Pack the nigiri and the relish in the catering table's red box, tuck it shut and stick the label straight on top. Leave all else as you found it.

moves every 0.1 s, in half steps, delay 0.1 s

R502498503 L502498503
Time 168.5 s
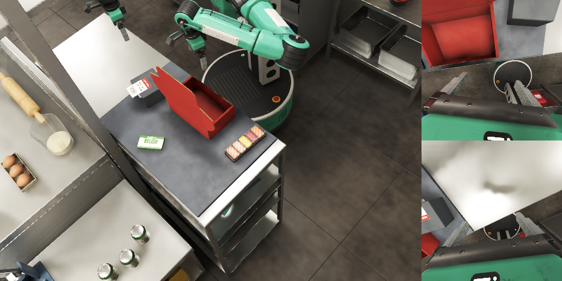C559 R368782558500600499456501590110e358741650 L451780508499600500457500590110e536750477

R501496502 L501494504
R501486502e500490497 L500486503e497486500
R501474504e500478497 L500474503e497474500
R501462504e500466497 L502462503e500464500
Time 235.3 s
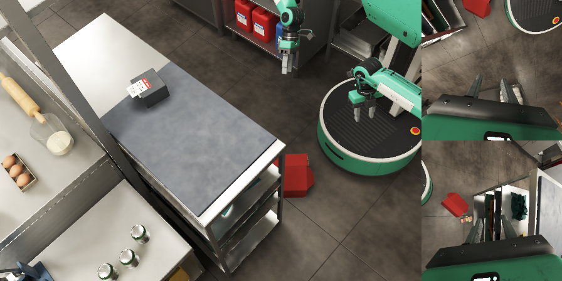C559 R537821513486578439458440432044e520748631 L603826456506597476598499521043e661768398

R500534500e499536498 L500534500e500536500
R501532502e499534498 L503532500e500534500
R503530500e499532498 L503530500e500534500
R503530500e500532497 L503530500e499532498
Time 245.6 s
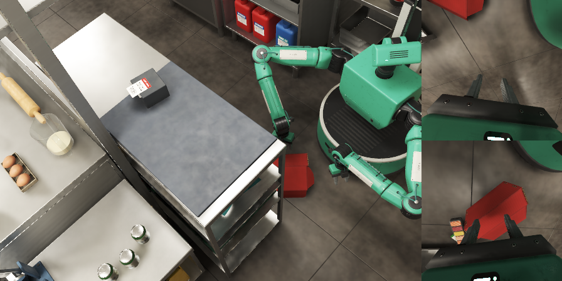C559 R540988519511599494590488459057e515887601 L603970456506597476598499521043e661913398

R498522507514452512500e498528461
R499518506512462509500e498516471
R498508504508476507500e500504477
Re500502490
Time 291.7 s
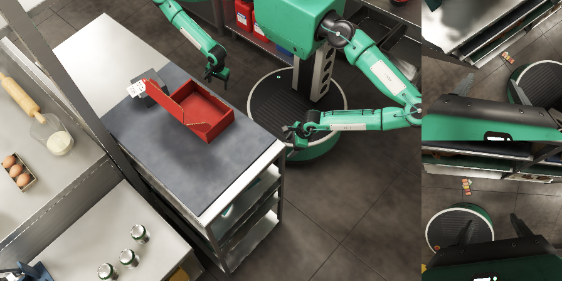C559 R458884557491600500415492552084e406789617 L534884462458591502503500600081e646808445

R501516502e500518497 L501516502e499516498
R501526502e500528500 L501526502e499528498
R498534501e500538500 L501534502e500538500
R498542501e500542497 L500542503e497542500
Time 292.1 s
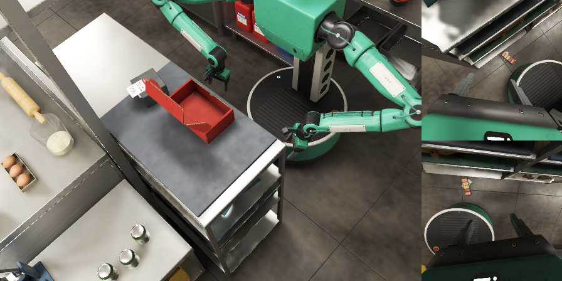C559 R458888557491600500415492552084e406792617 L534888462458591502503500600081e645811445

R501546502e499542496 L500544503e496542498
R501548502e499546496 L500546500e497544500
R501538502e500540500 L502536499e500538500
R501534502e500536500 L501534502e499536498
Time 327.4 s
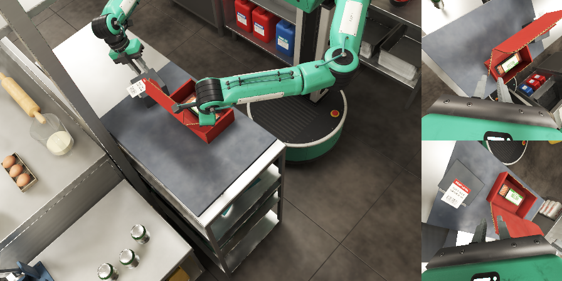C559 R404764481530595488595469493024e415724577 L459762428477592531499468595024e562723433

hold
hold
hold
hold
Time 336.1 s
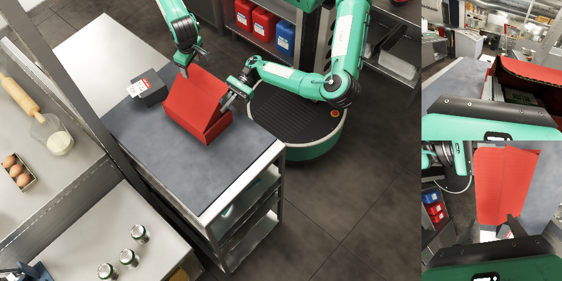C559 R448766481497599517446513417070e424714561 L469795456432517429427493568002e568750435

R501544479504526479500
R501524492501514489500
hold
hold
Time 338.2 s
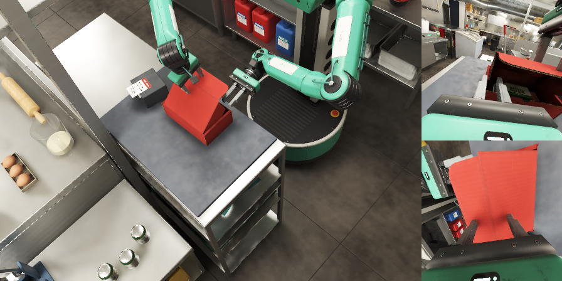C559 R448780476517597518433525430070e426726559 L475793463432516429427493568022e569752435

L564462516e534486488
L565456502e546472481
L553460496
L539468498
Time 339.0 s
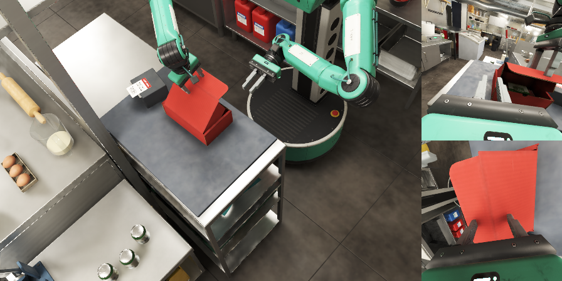C559 R448780476517597518433525430070e426726559 L495782467432516428427493568022e581747432

hold
R501502504498500501494
R501512504489500511500
R500522503478500520491
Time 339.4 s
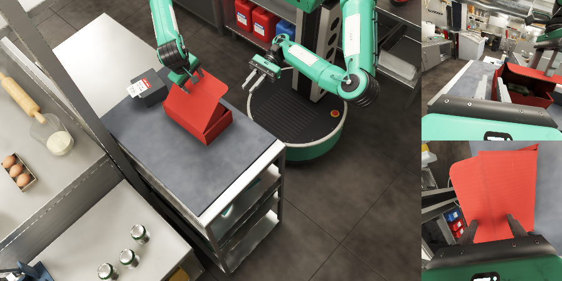C559 R448780476517597518433525430067e426726559 L495782467432516428427493567022e581747432

R498520501471500528500
R496516501468500530493
R493512498466500532500
R495512497466500532491
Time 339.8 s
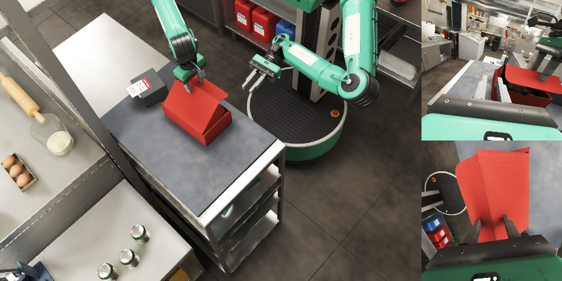C559 R448784476499600499430499428051e421725566 L495782467432516428427493568022e581747432

R493508495469500532500
R493508495469500532493
R493508495471500528500e493510513 Le498500501
R496506498476500524500e494552515
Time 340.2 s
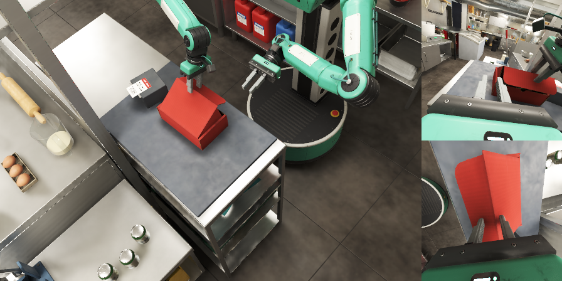C559 R447786475479596479434470431036e418723570 L495782467432516428427493567022e581747432

R497502500484500515500
Re499532506
R498500501
hold
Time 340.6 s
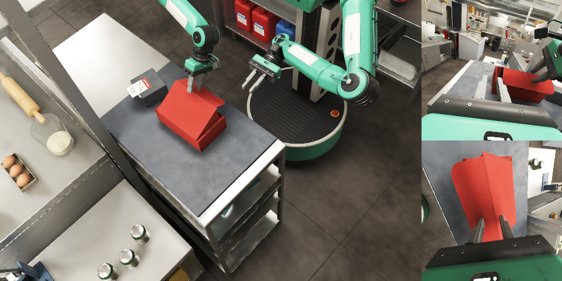C559 R446787474466587465439451437035e417730573 L495782467432516428427493567022e580747432

hold
R500488503505500496506 L499490486513500487507
R500478503510500490514 L498482468526502475515
R496480498519500482500 L501474456534502466500e562424482
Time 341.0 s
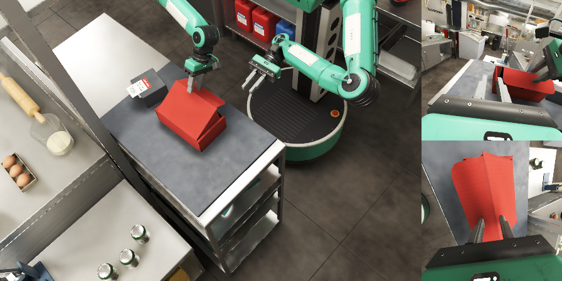C559 R446787474466588465439452437035e417730573 L495782467433517428427493567022e582745431

R494490492527498473508 L503472455539502462509e560414486
R489496489532498470500 L503470455540502461500e557414491
R487498490534500468506 L504470456542502460508
R488498491534500468500 L505470458542502460500
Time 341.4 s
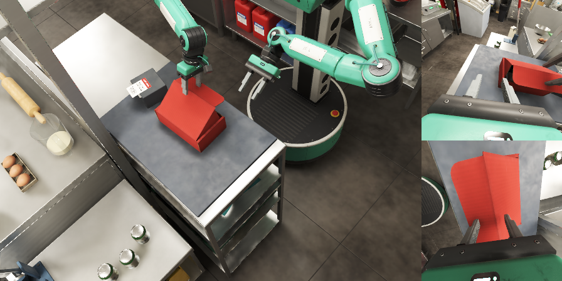C559 R444784473483597483433476430057e419729569 L495776456442555440426496567046e595729428

R491494492531498468504 L506468459543500461506
R495492497527500473500 L507470467538500465500
R498492501523500477500 L505474473531502471500
R500494503515500486500 L503486488519502482500e491478502
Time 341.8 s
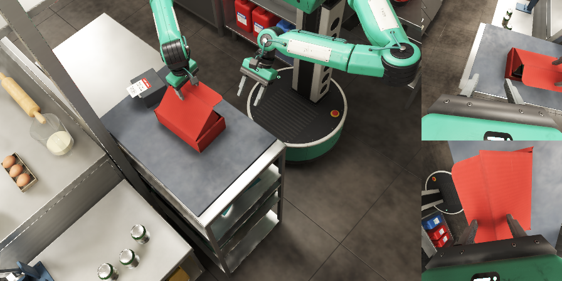C559 R442783471506600506432509427067e425730560 L495770447461583460426497567060e601718429

Le493490501
L502498506
hold
hold
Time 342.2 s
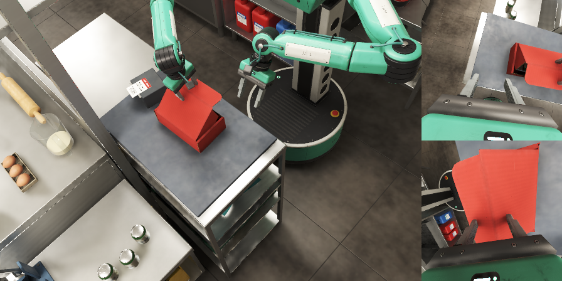C559 R442783470513598513433518428067e428730557 L496768445467589468426497567060e601715429

hold
R501498504
R502498506 B502500500
R506498508 B504500500
R509500511 B506500500
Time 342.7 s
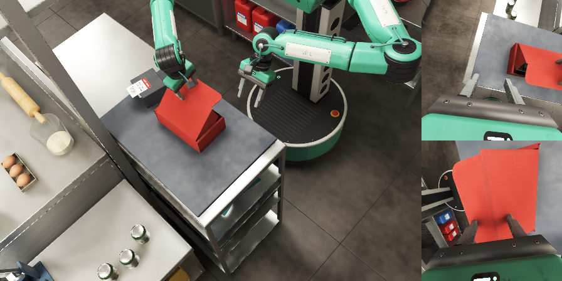C559 R443783471512598513433518428067e427730557 L496768445467589468426497567060e601715429

R510500513 B507500500
R512498516 B509500500
R515498519 B511500500
R519498521 B512500500
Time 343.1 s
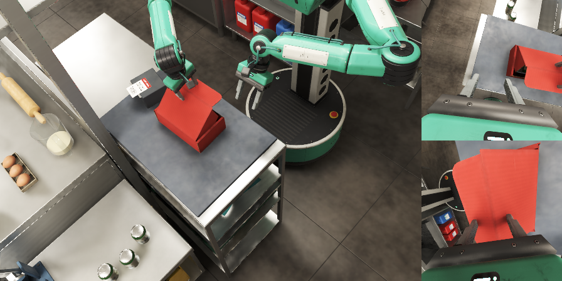C559 R443783471512598513433518428067e424730556 L494768443467589468426497567060e599715427

R520500522 B513500500
R521500524 B515500499
R523498526 B516500499
R523498526 B516500500
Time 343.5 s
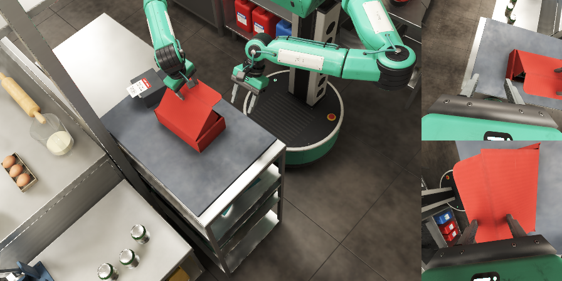C559 R443783471512598513433517428067e418731556 L489768439467589468426497567060e595715423

R523498526 B516500500
R525498526 B517500500
R525500526 B517500500
R524500527 B516500500
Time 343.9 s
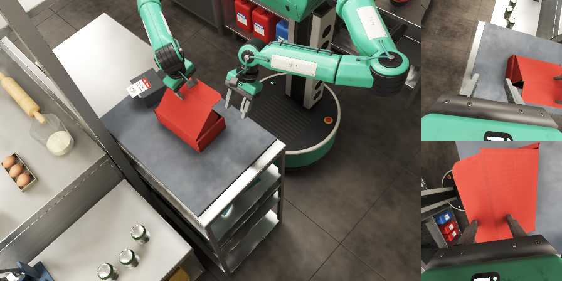C559 R442783471512598513432517428067e411732554 L484768434467589468426497567060e590715418

R523500526 B515500500
R523498526 B515500500
R521498524 B514500499
R519498521 B513500499
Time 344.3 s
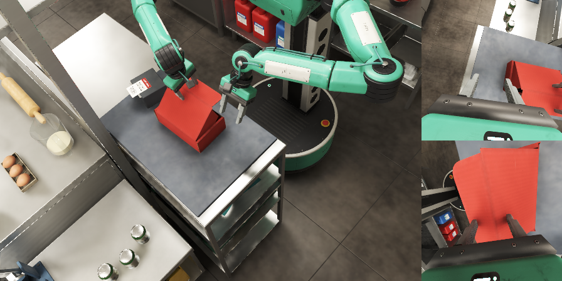C559 R443783471512598513432517428067e404732552 L480768430467589468426497567060e585715413

R518498519 B512500500
R514498517 B510500500
R511498514 B508500500
R510498513 B507500500
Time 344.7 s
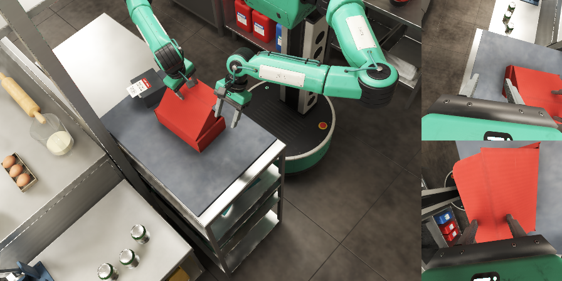C559 R442783471512598513432518429067e400733550 L476768426467589468426497567060e581715410

R507498509 B505500500
R503500508 B503500500
L500498503
R501498504
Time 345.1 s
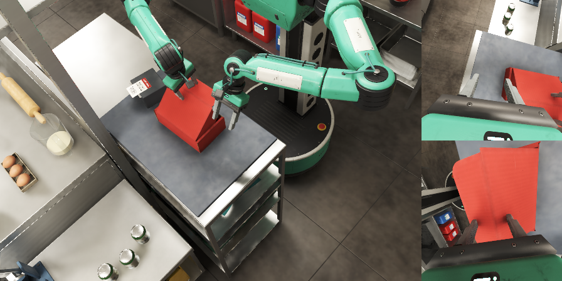C559 R442783471512598513432518429067e398733549 L474768425467589468426497567060e580715408

hold
hold
hold
L484510505505500496503
L464524506508500491508
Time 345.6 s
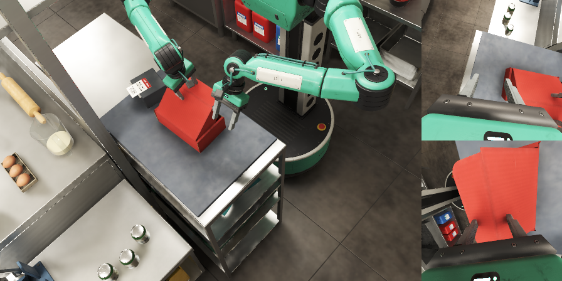C559 R442783471512598513432518429067e398733549 L474768425467589468426497567060e579715408

L439540500516500482500
L424550494524500476507
L416554490532502470500
L416554490537502466505
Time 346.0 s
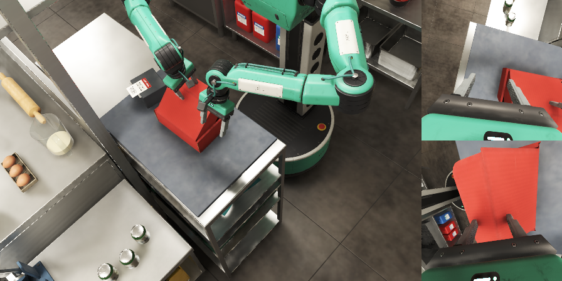C559 R442783471512598513432518428067e398733549 L462776424478595479426498567075e564717408

L415552498537502463500
L416550513537500463506
L418550531537500463500e343542565
L423550548538500465504e342546583
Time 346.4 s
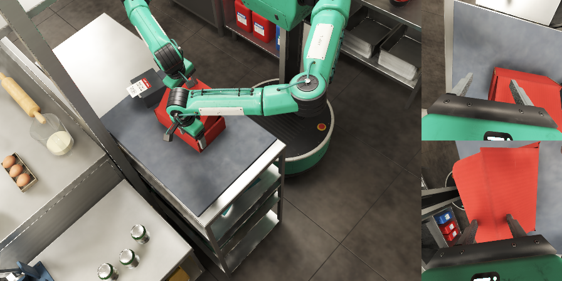C559 R442783471512598513432518429067e398733549 L446786422501600502426499568086e536724414

L428546561534502468500
L439542568527502473500
L459534558516500482500
L479526542510500490500
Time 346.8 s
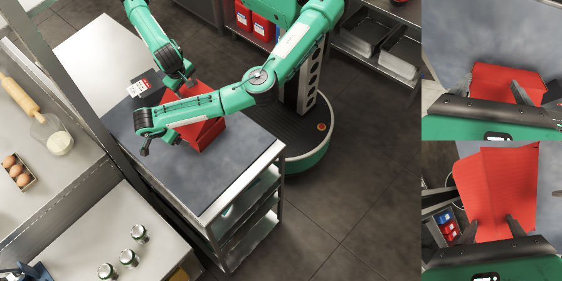C559 R442783471512598513432518429067e398733549 L428798434527591530427499568090e505734433

L500522526
L512522519
L517522515
R504498502 L517520515
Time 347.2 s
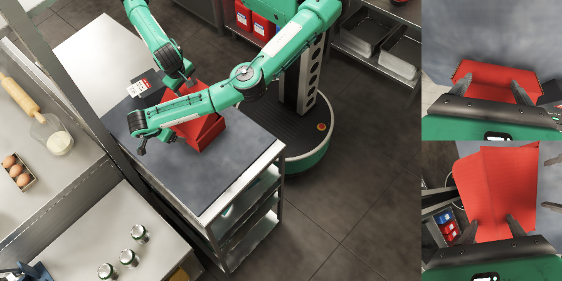C559 R442783471512598513432518428067e398733549 L426803441532588535427500568090e500739439

R508498507 L517510515
R513498513 L516502518
R516498518502500499500 L520498522
R516498518 L523498523e512498486
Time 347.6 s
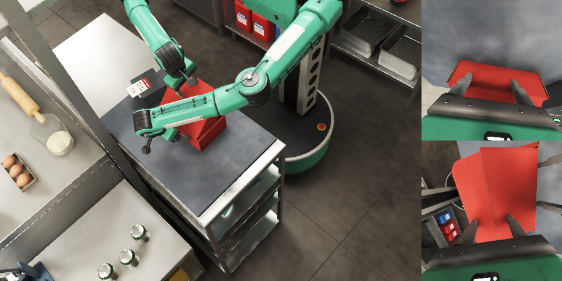C559 R443783473512598513432518428067e398733550 L429806444531589534427500568090e504740436

R515498516502500499500 L522498521
R513498513 L518498519
R507498509 L511498511
hold
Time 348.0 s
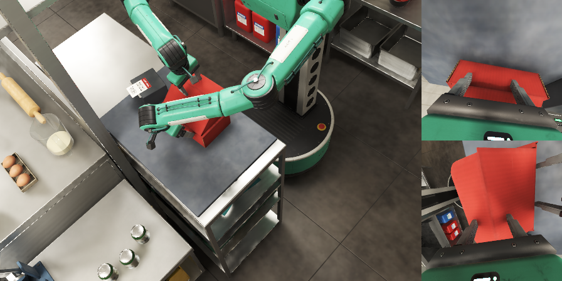C559 R446782476513598514433519429068e397733551 L433806448531589534427500568090e508740432

hold
L502498503
hold
R501502502494498505495
R500508497485498514500
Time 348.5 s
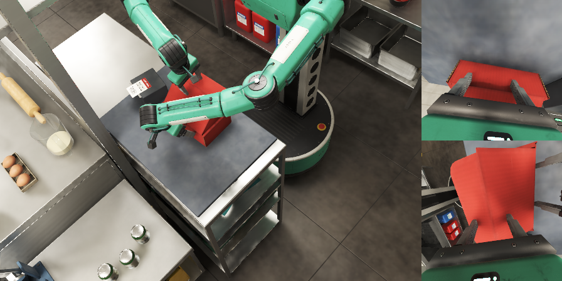C559 R446782476513598514433519429068e397733551 L433806448531588535427500568090e509740432

R496512495477498523493
R496512495473500527500
R496512495470500526493
R498510497473498524500e503554510
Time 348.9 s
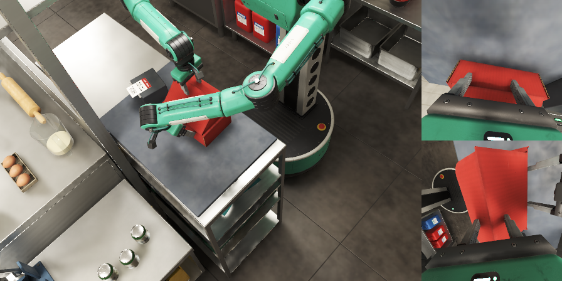C559 R446784475500600500432500427056e396732553 L433806448531588534427499568090e509740432

R496508495476500524491e511606511
R492510493474502525500e520618512
R491508492470502526494e520596515
R494508492470500526500e518576516
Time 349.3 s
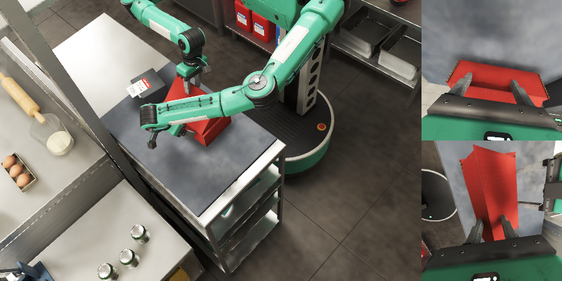C559 R445786474483597481434474429041e397748556 L433806448531588534427500568090e508740432

R495508494476500524500e514554512
R496504495484500515500e509532508
hold
R499502498
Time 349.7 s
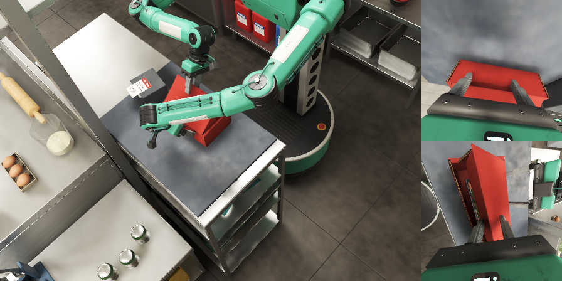C559 R444787473469589466440454435036e400759558 L433806448531589534426500568090e508740432

hold
hold
R501508502493500508500e508522507
R504516505485500514500e514542515
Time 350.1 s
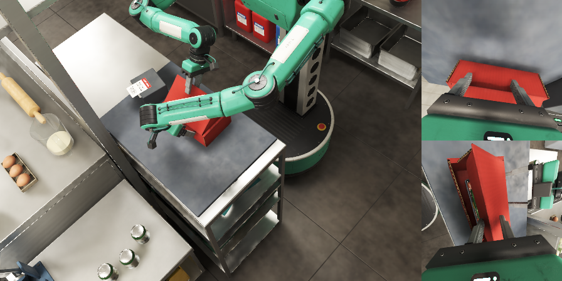C559 R444787473468588465440452435036e400759558 L433806448531589534426500568090e508740432

R506524508482500516500e516550518
R507526509484500515503e514548522
R507526509487500513500e515542519
R508522507492500509500e512532516
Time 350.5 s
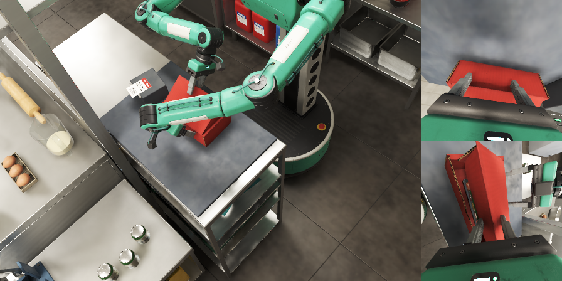C559 R445792475459579455446439442039e403768562 L433806448531588535426500568090e508740432

R504514505
R501506502498500501500
hold
hold
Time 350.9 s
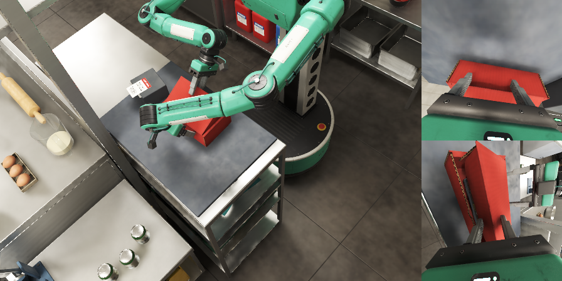C559 R446794475456576452448435444040e405772564 L433806448531588535427500568090e508740432

R501502502
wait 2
R508506507511500491513
R514510515519500482529
R518514519524500479500
R520520522526500477506
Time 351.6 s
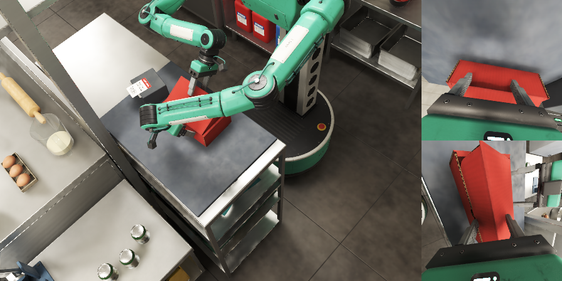C559 R447795477461582457445442440069e405773563 L433806448531588535427500568090e508740432

R520528522526500477500
R516532518521500481500 L503498500499500498500
R511530511515500486500
R509528508510500490500
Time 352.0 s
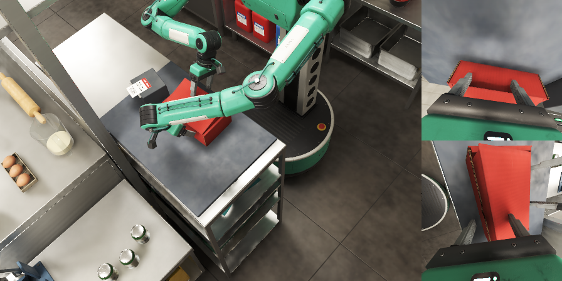C559 R451800481474592472438462432075e407776563 L433806448532588534427500568090e508740432

R505522506508500494500
R504520505
hold
hold
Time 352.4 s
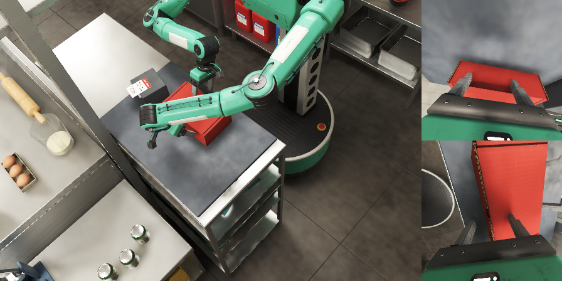C559 R451805481478595477436468430075e408778564 L433806448532588534427500568090e508740432

hold
R493484513496496498500 L495478494501514504500
R480464526490490500500 L490456485500528510500
R453448544480482500500e450468585 L492440483500542516500
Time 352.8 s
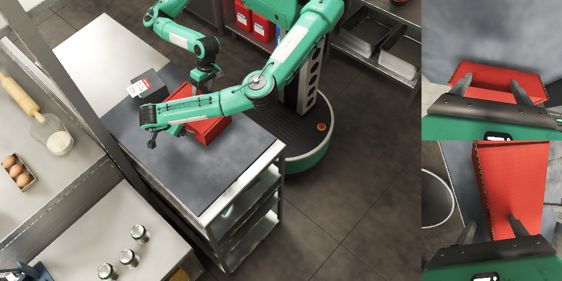C559 R451805482479595476437468430075e408778566 L433805447532589533429499571090e508739432

R432446556471474502500e441460632 L501438489499550518500
R417452563464468503500e448456678 L511440494500554520500
R411460562460464504494e467452704 L518446501499556518500
R410468557457462503500e488442715 L527454505499556518500
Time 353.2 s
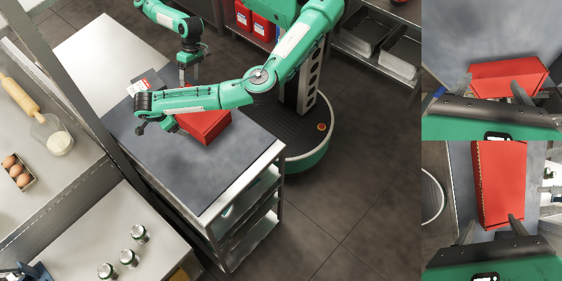C559 R438794493484588455450453427075e397771592 L432793445530593522458492590090e510731429

R412474553456462502487e509428706 L531460507499556518500
R413478551454460503500e525416684 L535466508500556520500
R417482547457460503492e528410646 L536472510502554519489
R432486536464470503500e522424592 L531482511501542514500
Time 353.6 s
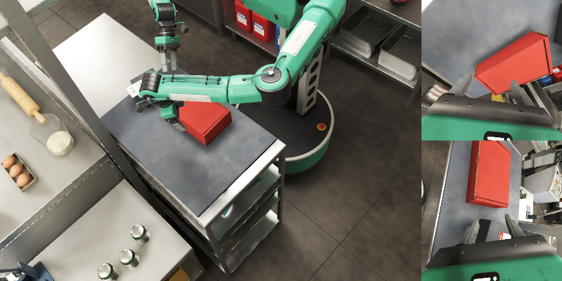C559 R419789504499569427471430434061e397756634 L438784446523597509500490600090e518725423

R447490523471480502500e514448550 L526490510500530510500
R458494518476482501500 L522494508499526508500
R460496516478482502491 L522494508501526507476
R458496518478482502500e515516516 L522494508501524507500
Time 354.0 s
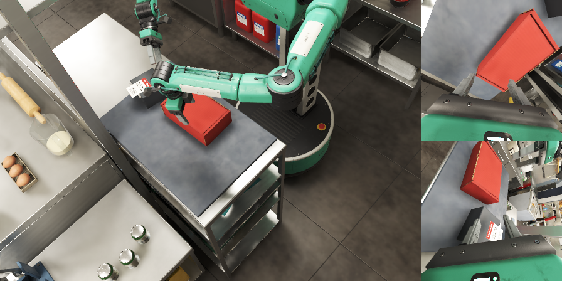C559 R407787510511553416483418446053e401743650 L443782448516599505524492597079e525723419

R455496517477480503500e519542511 L523496510501522507500
R454498516477478503500e518554504 L521498511501520507500
R451498515477478503491 L520500510501520507476
R435502508470474503500 L526504510500524510500
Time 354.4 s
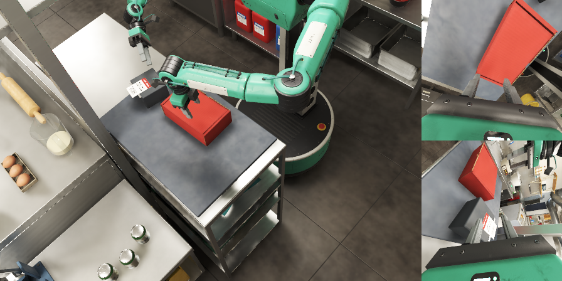C559 R395787515524538411492409459044e405749653 L448781451511599502543494590055e530723417

R412510501462468504495 L534508517500532510488e532502485
R404518478460468504500 L539514520500534510500
R415522453464472503500 L536518520500530510500
R446518438474478503500 L527516515501520507500
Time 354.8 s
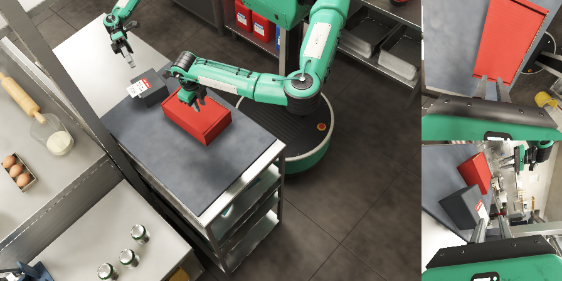C559 R378789515542517411500402482030e406767641 L454783454503600500561498579022e537724414

R480510439484484502500
R500504462492492503500 L507498502501502502500
R505500486
hold
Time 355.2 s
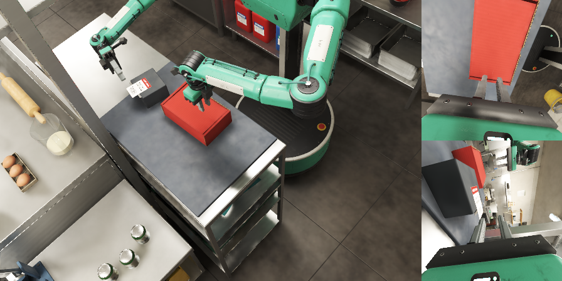C559 R370792504553505415502400496030e403777620 L457785455500600500568500573022e540725413

R503498500 L501498502
hold
hold
R503498498 L504500499
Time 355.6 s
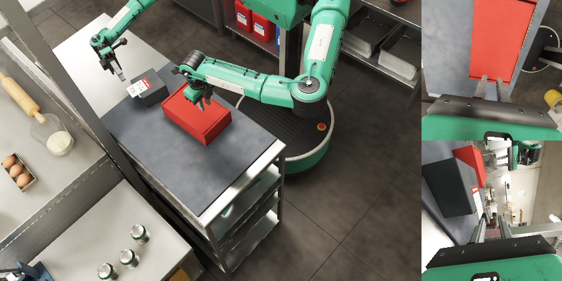C559 R370793504553505415503400496030e403777620 L457785456500600500568500573022e540725413

R505496496 L505500496
hold
hold
hold
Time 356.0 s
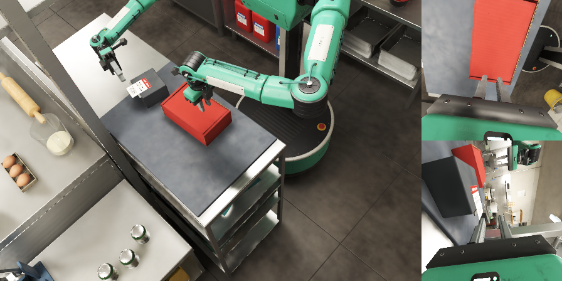C559 R371792503553505415503400496030e403777619 L457785455500600500568500573022e541726413

R505516493
R509534485
R514540479
R516532475
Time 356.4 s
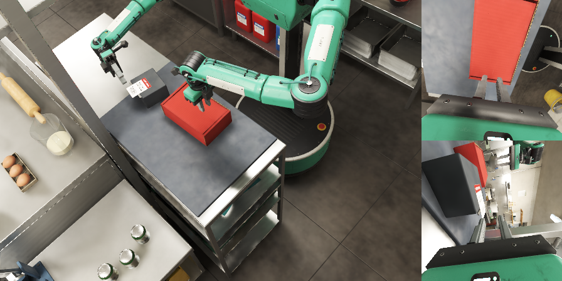C559 R371795502553505415503400496030e404779617 L457785455500600500568500573022e541726413

R519520472
R524506469
R522500470
R520498474
